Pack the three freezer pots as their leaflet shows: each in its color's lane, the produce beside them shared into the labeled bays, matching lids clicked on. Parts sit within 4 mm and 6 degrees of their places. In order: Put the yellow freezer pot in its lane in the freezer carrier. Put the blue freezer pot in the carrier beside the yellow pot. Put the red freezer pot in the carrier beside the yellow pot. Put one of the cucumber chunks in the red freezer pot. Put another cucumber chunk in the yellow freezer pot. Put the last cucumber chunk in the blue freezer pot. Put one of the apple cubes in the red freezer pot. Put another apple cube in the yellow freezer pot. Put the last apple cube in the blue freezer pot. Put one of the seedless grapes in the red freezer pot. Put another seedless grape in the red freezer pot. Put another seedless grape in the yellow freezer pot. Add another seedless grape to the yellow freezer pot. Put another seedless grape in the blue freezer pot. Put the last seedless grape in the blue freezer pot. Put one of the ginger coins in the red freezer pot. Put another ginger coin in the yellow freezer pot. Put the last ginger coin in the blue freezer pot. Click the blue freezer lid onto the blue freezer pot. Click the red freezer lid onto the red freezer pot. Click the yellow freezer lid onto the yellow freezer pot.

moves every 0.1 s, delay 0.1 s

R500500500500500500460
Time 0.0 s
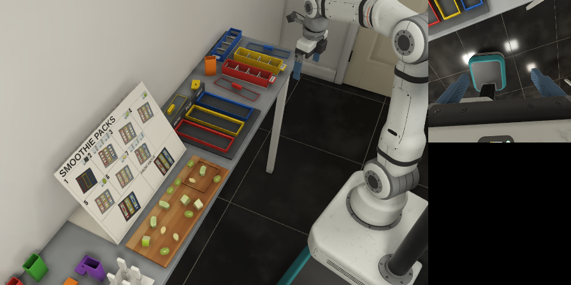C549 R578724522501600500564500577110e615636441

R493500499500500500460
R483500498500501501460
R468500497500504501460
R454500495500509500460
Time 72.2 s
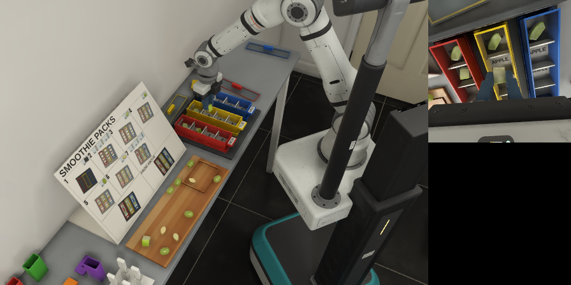C549 R497772526500600499560500580020e560650498

hold
hold
hold
hold
R500505499
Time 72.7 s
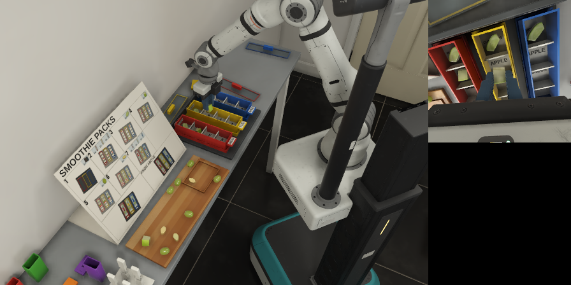C549 R497772527500600500560500580020e560650499

R499511499
R499520500
R500524500
R501522500
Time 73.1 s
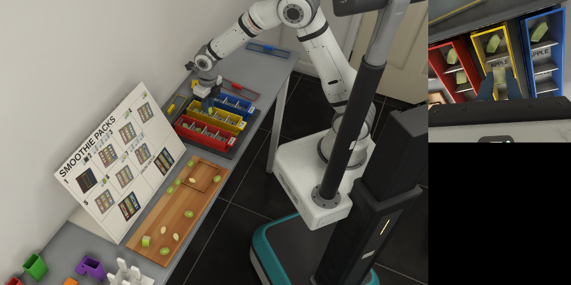C549 R497776526500600500560500580020e557652500

R500515500500500500503
R500508500
R500504500
R500501500
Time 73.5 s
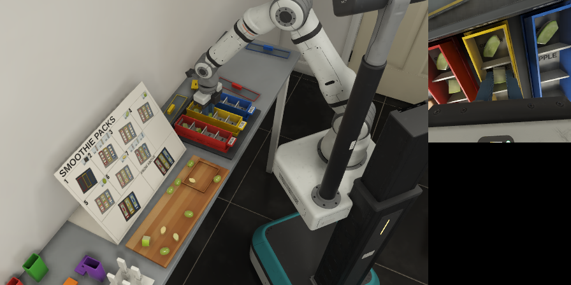C549 R497783526501600500560500580023e553655501

hold
hold
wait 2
R500491500
R500483500
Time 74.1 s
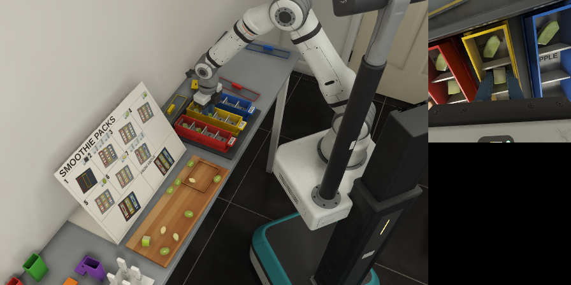C549 R497783526501600500560500580023e553655501

R500475500
R500473498500500500508
R496477488
R492484475500502500500
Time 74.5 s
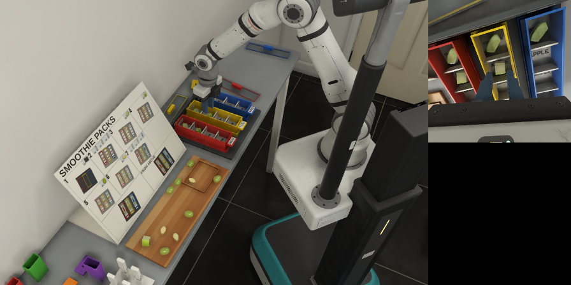C549 R496773526500600500560500580023e558651499

R486492461500505500500
R483496452500507500500
R481498447500510500500
R481499446500512500500
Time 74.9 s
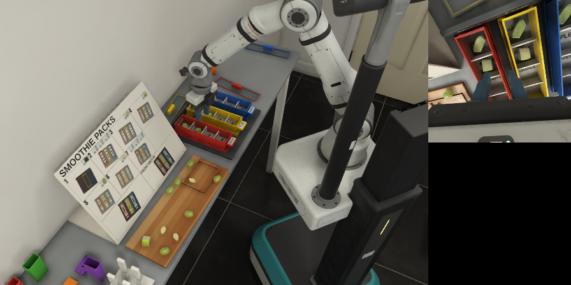C549 R491770510500600500565500576031e558649492

R481500446499514500500
R481500446499514500500
R481500446499514500500
R481500446500514500500
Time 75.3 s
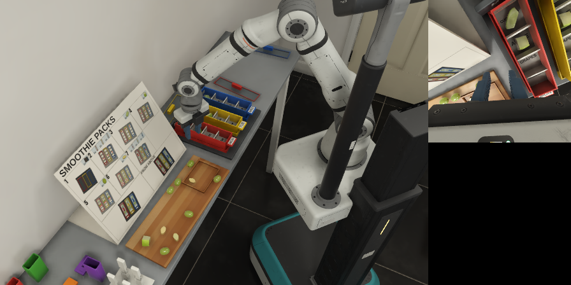C549 R483770488501600500579499562031e554650482

R481499446500514500500
R481500446499514500500
R481500446499514501500
R481500447499514501500
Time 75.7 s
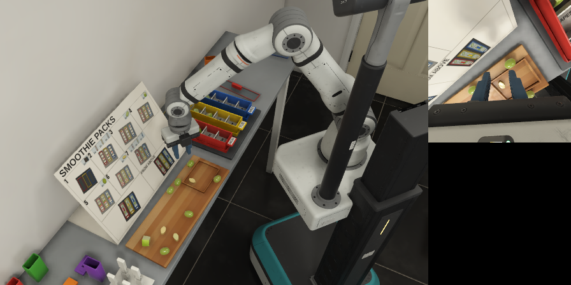C549 R475770466501600500589499545031e550654473

R481499447500514500500
R481500447500514500500
R481500446499514500500
R481500446499513500500
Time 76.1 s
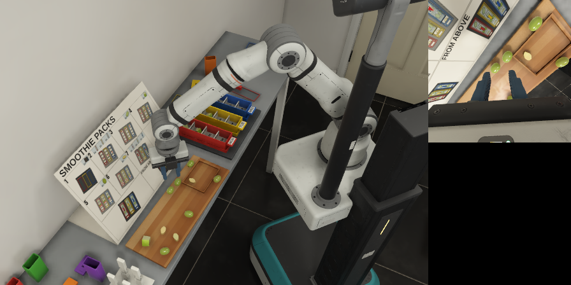C549 R468770444500600501597500526031e544659462

R481500446499513500500
R481501446500514500500
R481503447500514501500
R481506447500513501500
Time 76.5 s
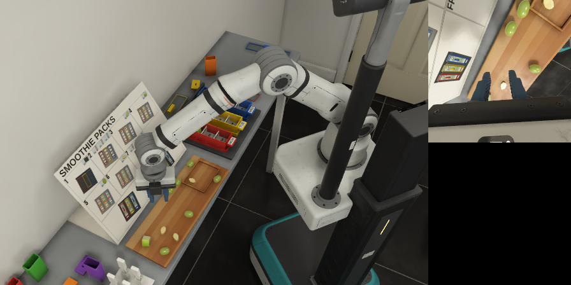C549 R460770422501600500600499507031e539668451

R482511449499510500500
R484515454499507500500
R488517467499504500500
R493516481
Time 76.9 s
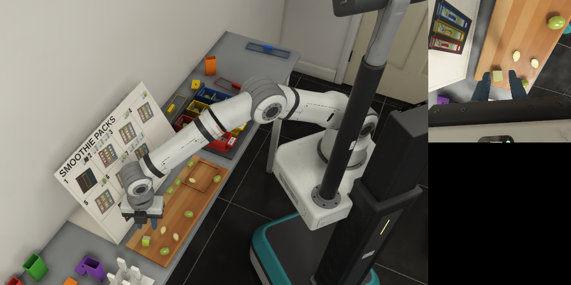C549 R453775402500600500600500494031e532681440

R497510493
R499503498500500501500
hold
hold
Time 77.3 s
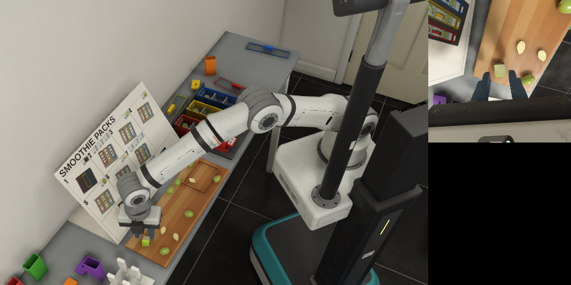C549 R452779399500600500600500493031e530687437

R500506500500501500500
R500511500500503500500
R500515500
R500513500500501500488
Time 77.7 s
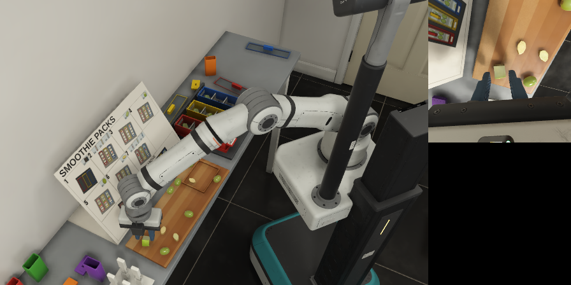C549 R452781398500600500600500490031e530688437

R500509500
R500504500
hold
hold
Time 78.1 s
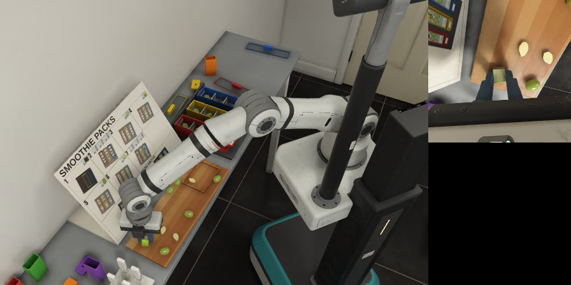C549 R452785398500600500600500490021e529689436

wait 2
R501491501
R502481503
R505473514500499500500
R510473526500498500500
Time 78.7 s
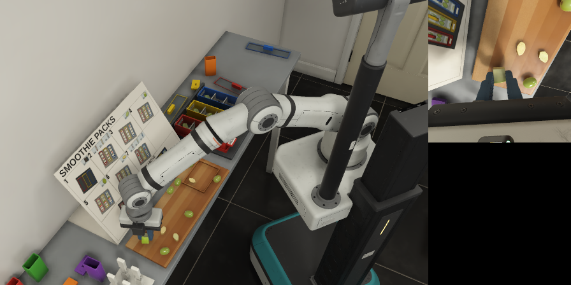C549 R452780399500600500600500490020e530687437

R515476541500495500500
R518481550500492500500
R520486554500490500500
R521490555500488499500
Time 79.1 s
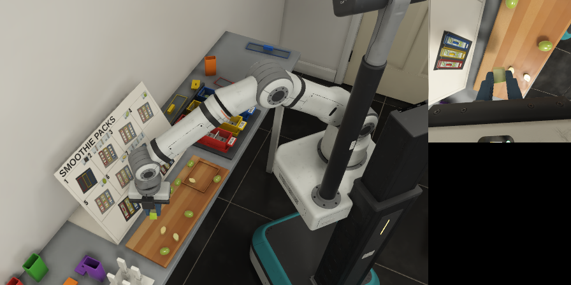C549 R459771416500600500600500499020e536673446

R521494556500487499500
R521497557501487500500
R521499557501487500500
R521499556501487500500
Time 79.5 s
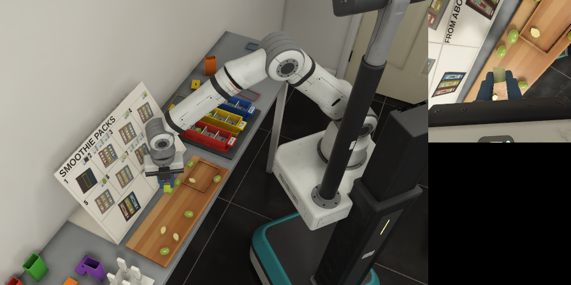C549 R467769439500600500599500517020e543661458

R520499556500488500500
R521500556500488500500
R521500556500487500500
R521500556501487500500
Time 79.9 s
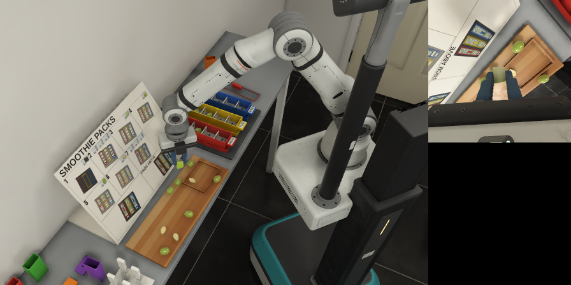C549 R476769462500600499594501534020e549654469

R521500556501487499500
R521500556501487499500
R521500556501487500500
R521499556501487500500
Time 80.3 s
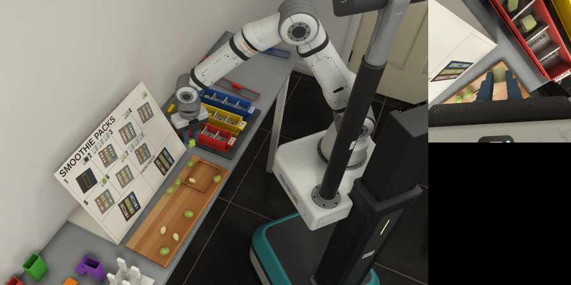C549 R484769485500600499586500551020e554650479

R521499556500487500500
R520500556500487500500
R521500557501487500500
R521500556501487500500
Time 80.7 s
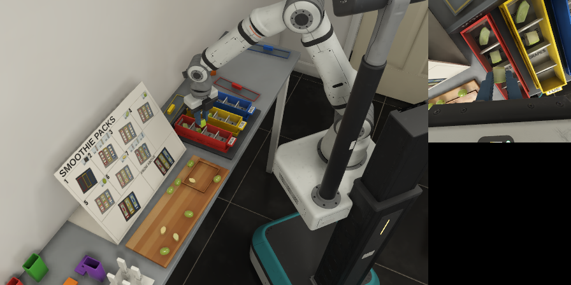C549 R492769508500600499575501566020e559648489

R521500556501488500500
R521500556501489500500
R520502555501491499500
R519504552501493499500
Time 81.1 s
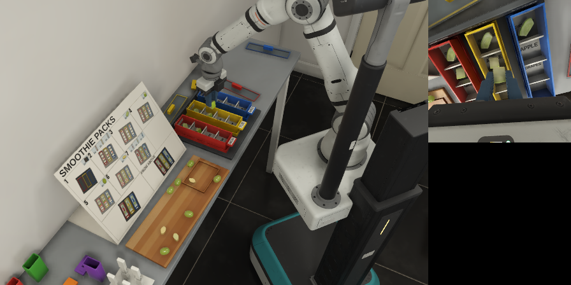C549 R501769531500600500564501577020e563648498

R515507541
R510507527500498500500
R505505512
hold
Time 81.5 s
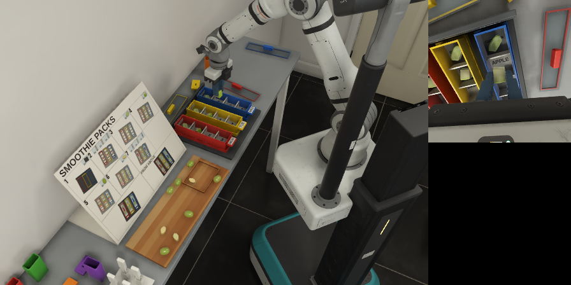C549 R506771546500600499559500580020e564650507

hold
hold
hold
R500505500
R500511500
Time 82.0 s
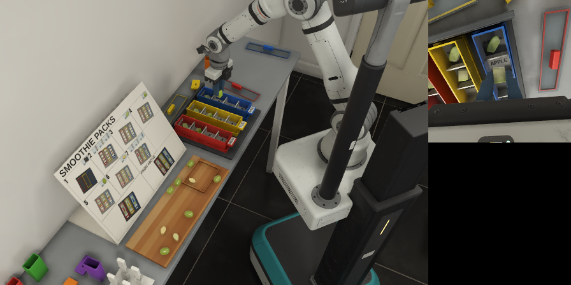C549 R506772546500600500559500581020e564650507

R500520500
R500524500
R501522500
R500516500500500500503
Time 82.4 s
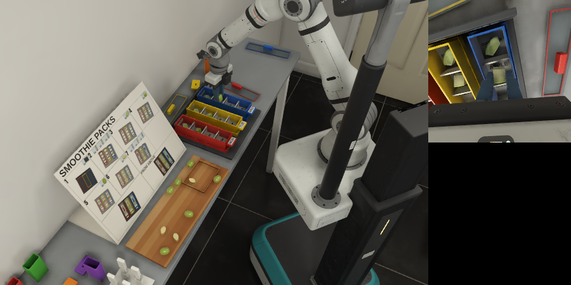C549 R506779546500600500559500580020e560653510

R500509500
R500504500
hold
hold
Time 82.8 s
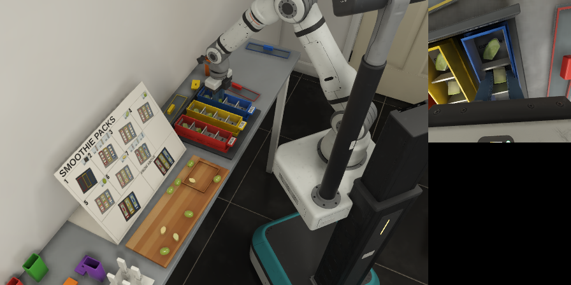C549 R506783546500600500559500581023e558655511

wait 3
R500492499
R500483499
R500474499
R500472498500500500514
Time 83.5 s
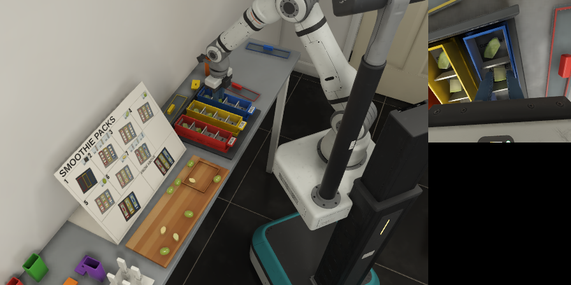C549 R506780546500600500559500580023e560654510

R496477488
R492485475
R487492460500499500500
R484496450500498500500
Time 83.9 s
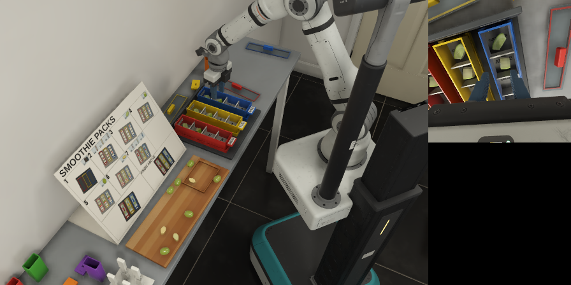C549 R505771541500600500559500580037e563650505

R482497445500497500500
R481499444500497500500
R482500444500497500500
R482500445499497500500
